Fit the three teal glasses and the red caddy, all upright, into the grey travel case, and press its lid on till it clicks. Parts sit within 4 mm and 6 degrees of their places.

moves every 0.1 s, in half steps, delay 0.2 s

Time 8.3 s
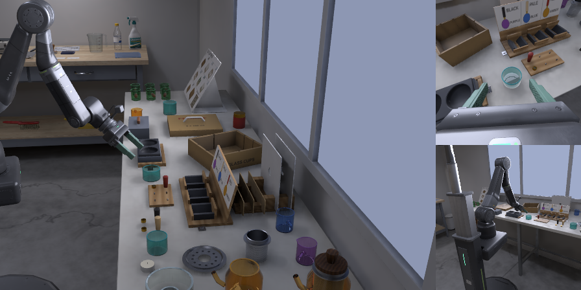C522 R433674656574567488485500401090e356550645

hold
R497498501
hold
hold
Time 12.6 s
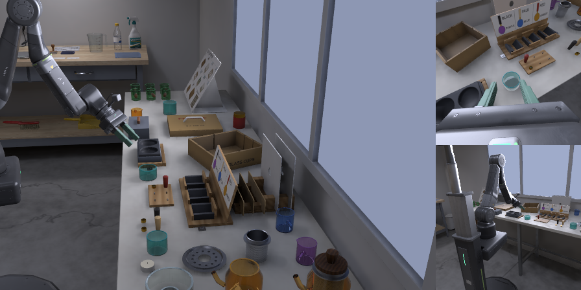C522 R428663658572567482475500403050e346544649

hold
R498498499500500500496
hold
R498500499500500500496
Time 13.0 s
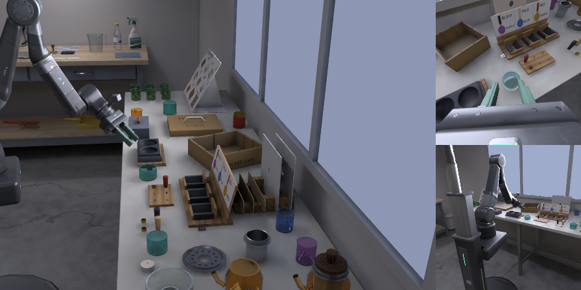C522 R428663658572567482475500403042e346544649

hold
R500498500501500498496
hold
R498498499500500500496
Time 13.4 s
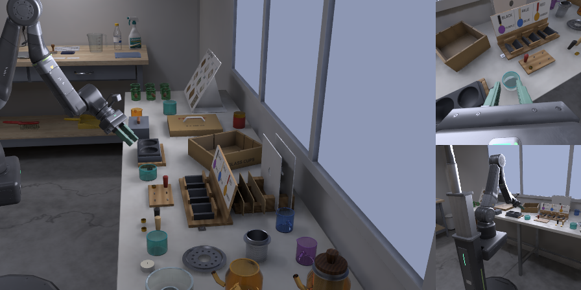C522 R428663658571568482475500403034e346544649

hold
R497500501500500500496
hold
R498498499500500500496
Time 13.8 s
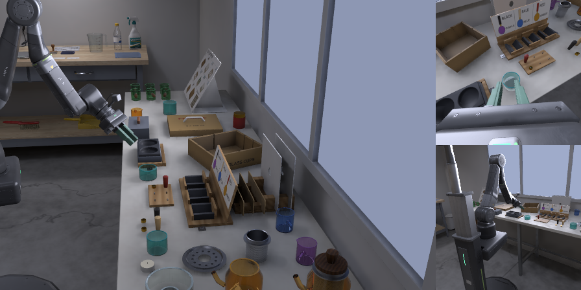C522 R428663658572567482475500403026e346544649

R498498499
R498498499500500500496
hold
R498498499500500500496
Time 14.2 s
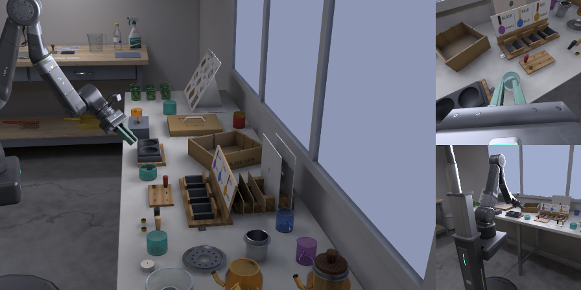C522 R428663658572567482475500403018e346544649

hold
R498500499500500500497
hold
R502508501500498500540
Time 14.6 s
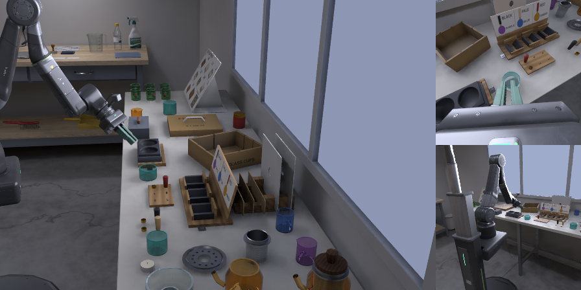C522 R428663658572567482475500403009e346544649

R506524500500496500540
R515544500500494500540
R522562499499488497540
R522566500501486498540
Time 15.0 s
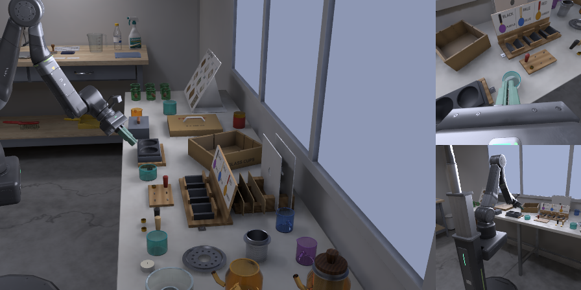C522 R429666658572568483477500403002e349546649

R515554500500490500540
R509532499500496500540
R502512501500498500540
R498500499500498500540
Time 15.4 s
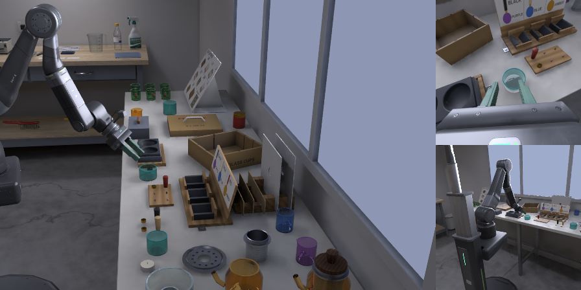C522 R434679658573567488484500401042e362554646

R498498499500500500540
R498498499500500500540
R497498501500500500520
R498498499
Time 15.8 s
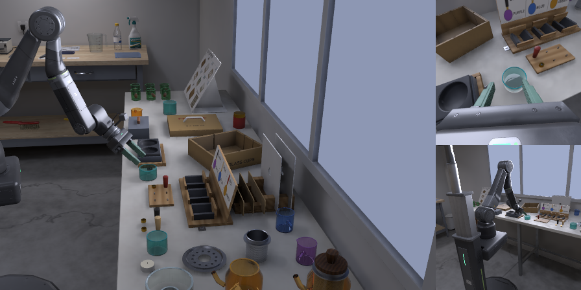C522 R434680658573567489486500401059e364555646

hold
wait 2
R506506490
R515514480
R523522475
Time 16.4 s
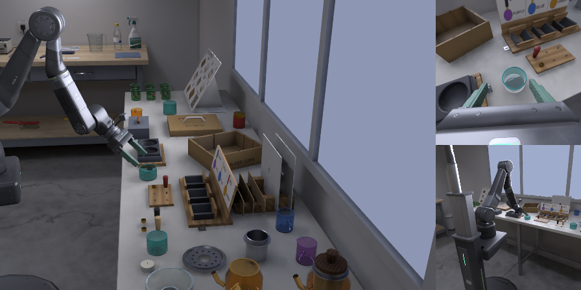C522 R434681658573567489485500401090e364555646

R528524479501500498487
R526522485
R520518493
R509510499
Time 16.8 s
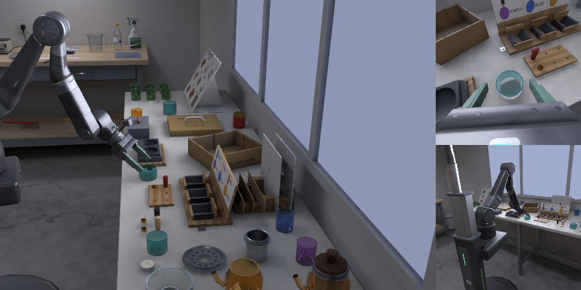C522 R439685653574567489485500401090e369560643

hold
hold
R498498499500500500485
hold
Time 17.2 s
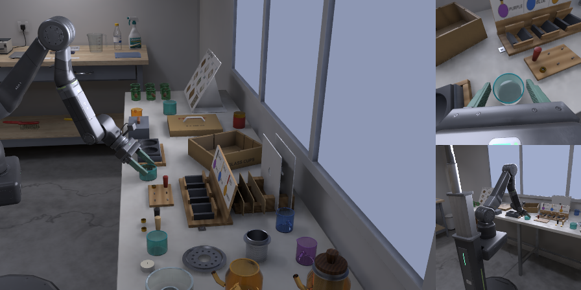C522 R442688653574567489485500401077e372562642

hold
hold
R497478501500500500496
R496454500
R485432505500504500500
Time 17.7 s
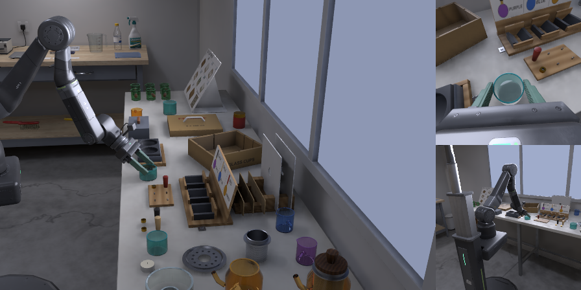C522 R442688653574567489485500401065e372562642

R474422511500508500500
R453428519500510500500
R436444523501514498500
R433466524499514497500
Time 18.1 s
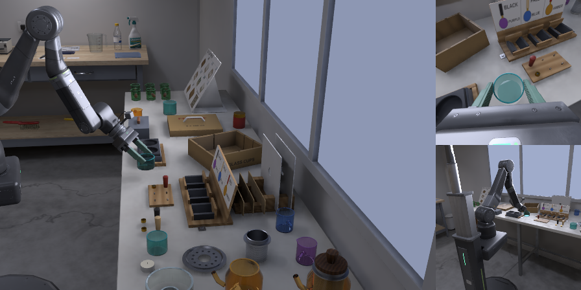C522 R440675654573567487483500402065e361553644

R443488522498510499500
R463508515500506500500
R482522507500504500500
R493518501
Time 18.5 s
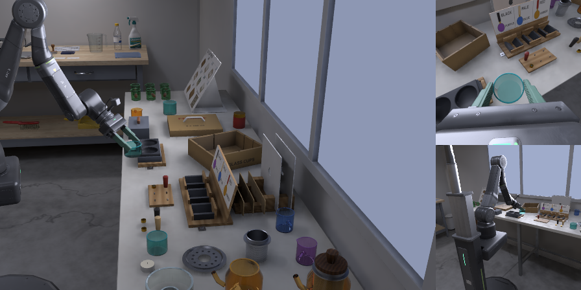C522 R426667659572566481474500403065e349546650

hold
hold
hold
hold
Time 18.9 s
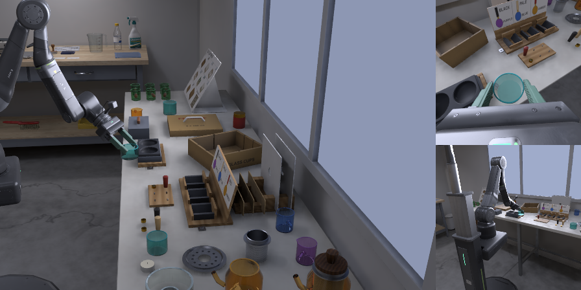C522 R424670660572566479472500404065e351548652

R503482512
R510468528
R520464552
R530470573
R535480586
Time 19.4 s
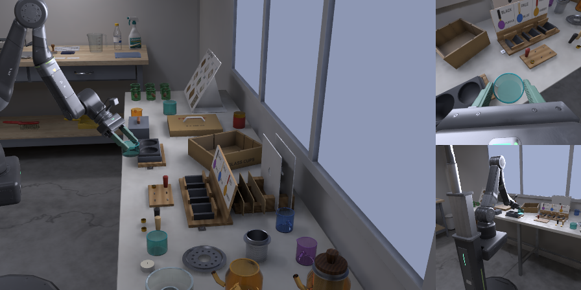C522 R425667663572567480472500404065e349546654

R536492589
R531506576
R524516558
R516524539
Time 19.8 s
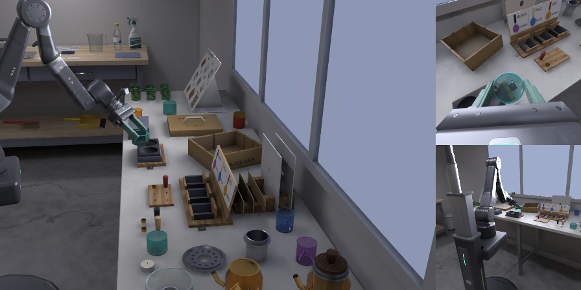C522 R433663680572567479472500404065e348549665

R511530526
R505534515
R503534508
R501528503
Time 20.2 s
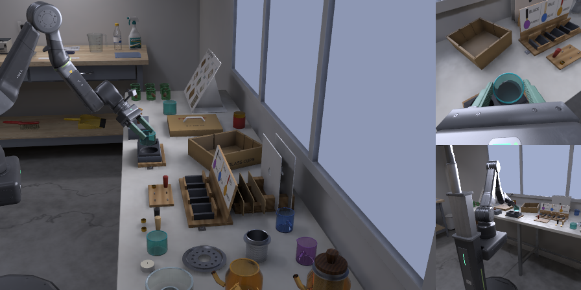C522 R437668690572566479472500404065e353555673

R498524499
R499520497
R499520497
R498522499
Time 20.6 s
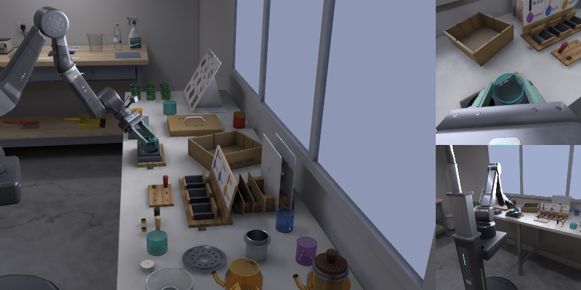C522 R438675691572566479472500404065e357559675

R498524499
R498516499
hold
hold
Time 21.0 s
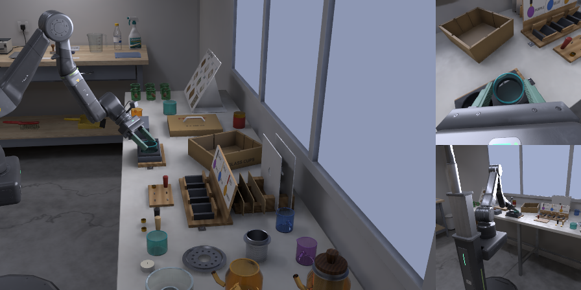C522 R438680691572566479472500404065e360562677

R498500499502500501515
hold
hold
hold
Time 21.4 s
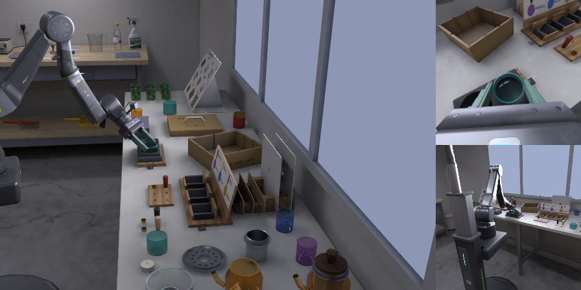C522 R438681691572566480472501404065e361562677

hold
hold
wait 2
R499478497
R499456493
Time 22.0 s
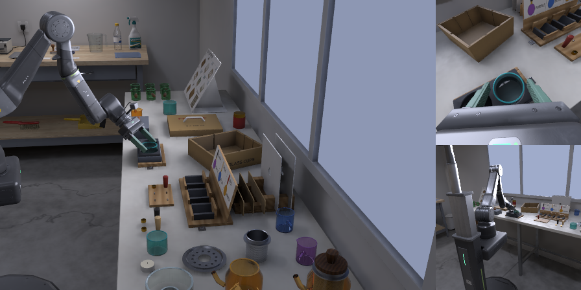C522 R438681691572567480472501404080e361562677

R502450475
R508458449
R514472419500504500500
R517482399500506500500
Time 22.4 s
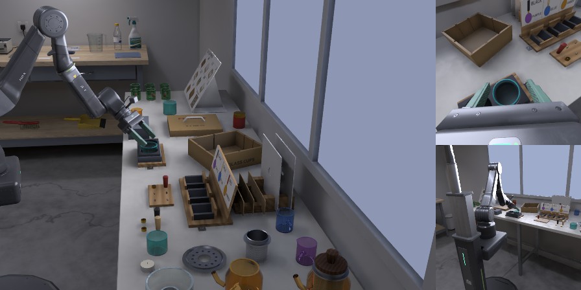C522 R438673688572567480472501404080e357558673

R516490390500510500500
R517494388500514500500
R517496388499518502500
R517496388501520503500
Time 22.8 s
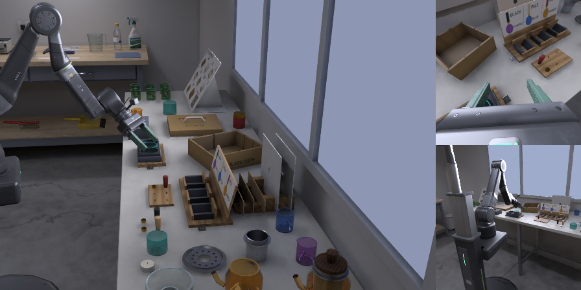C522 R442670666570567476467501406080e357553660

R515496387502520501500
R515496387500520500500
R515496387500520500500
R517496388500522500500
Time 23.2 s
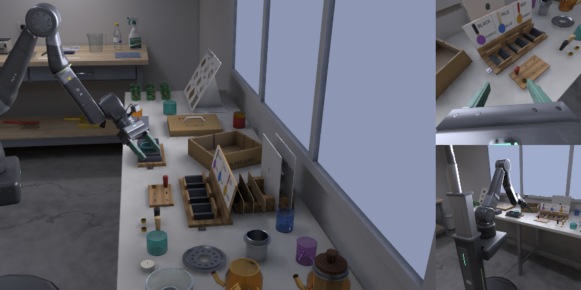C522 R446669645566568468455501411080e360553649

R515496387500522500500
R514496389499522502500
R514496389499520502500
R516496390500520500500
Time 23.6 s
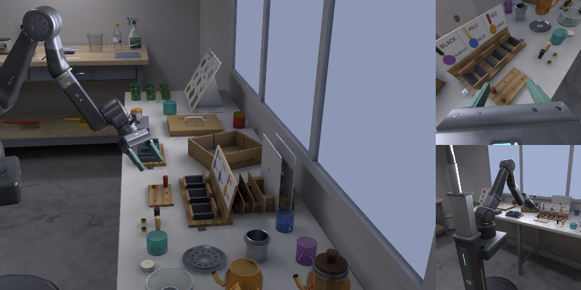C522 R450669620560568458442501419080e363554638

R514496389500522500500
R513496391500522500500
R513494391500520500500
R513494391499520502500
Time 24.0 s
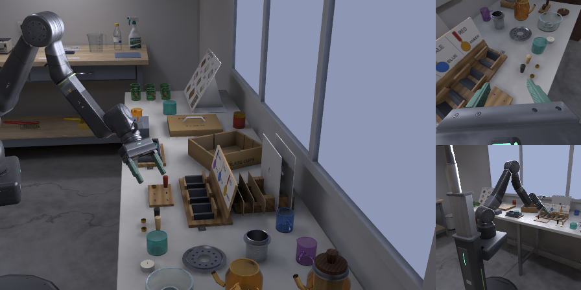C522 R454669592551569449428501430080e366557629

R513494391499520502500
R515496391500520500500
R515500391500518500500
R514508395500516500500
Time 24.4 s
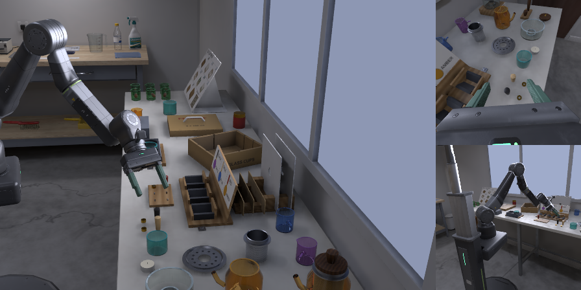C522 R457668568542570442419500442080e370562621

R514524406500512500500
R512538420500508500500
R506542448
R503538477
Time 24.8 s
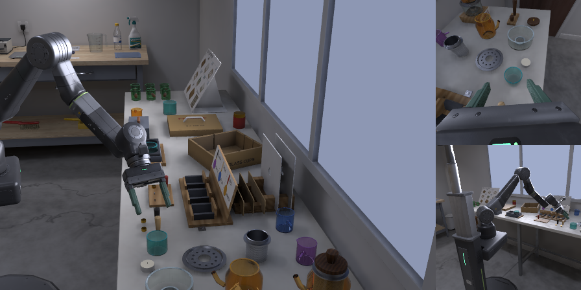C522 R461672546535571439413500451080e376570611

R500522496
R497506501
hold
hold
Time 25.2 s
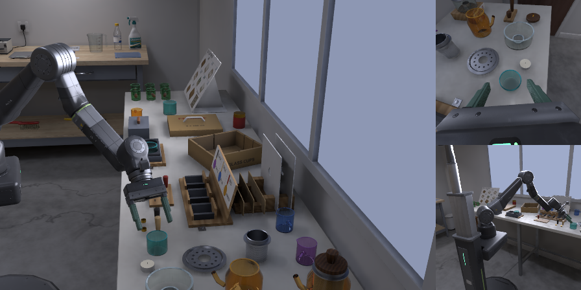C522 R462679540534571438413500451080e380577606

hold
R503508488
R506520474500502500489
R509526469
R506520474
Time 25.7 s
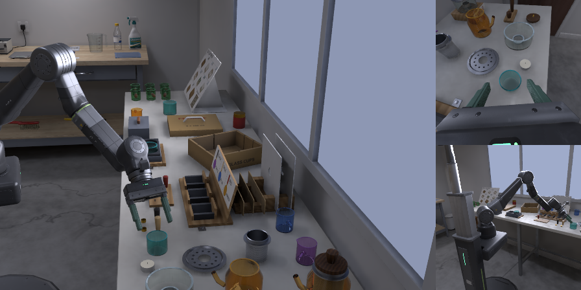C522 R462680540535571438413500451080e380578605

R504510486
R502500496498498499500
hold
R497498501500500500485
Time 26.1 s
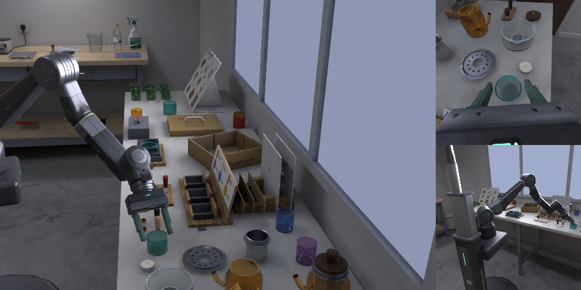C522 R464685534534571438412500452069e382584602

R497498501
hold
hold
R497498501500500500496
